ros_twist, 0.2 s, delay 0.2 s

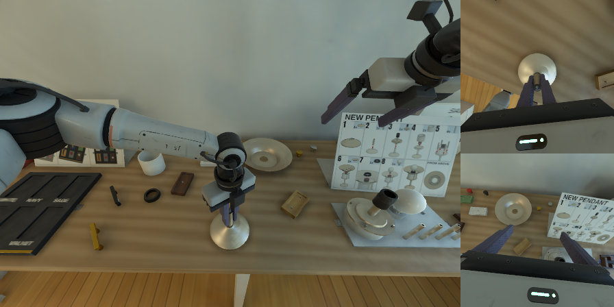R 533 -311 342, 57 -5 -82, -10 -100 0, 128. L 423 2 70, 0 0 -100, 54 -84 0, 17. Base. Head 0 39. Camera 155 0 538, 78 0 -63, 0 -100 0

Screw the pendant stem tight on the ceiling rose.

right_twist: {linear: {x: 0.000, y: 0.000, z: 0.000}, angular: {x: 0.00, y: 0.00, z: 0.00}}
right_gripper: {position: 0.128}
left_twist: {linear: {x: 0.000, y: 0.000, z: 0.000}, angular: {x: 0.00, y: 0.00, z: -2.12}}
left_gripper: {position: 0.000}
cmd_vel: {linear: {x: 0.000, y: 0.000}, angular: {z: 0.00}}
head: {pan: 0.00, tilt: 0.00}
